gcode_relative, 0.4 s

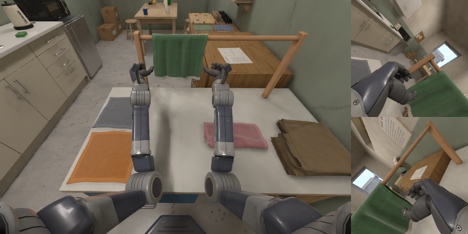R 740 -166 1081, 86 51 -5, 51 -86 -2, 36, tips 14 21 124, 21 72 125, 4 73 125, -13 73 122, -28 75 109. L 742 137 1080, 89 -45 -5, -45 -89 3, 35, tips 15 -22 124, 21 -72 126, 4 -72 125, -12 -73 121, -28 -75 109. Base. Head 0 48. Camera 113 0 1418, 67 0 -75, 0 -100 0

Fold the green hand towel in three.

T1 G91 G1 X37.9 Y0.1 Z-0.4 A0.0 B-2.6 C0.1 S36.1
T2 G91 G1 X39.1 Y-5.8 Z-0.5 A0.1 B-2.3 C1.6 S35.6
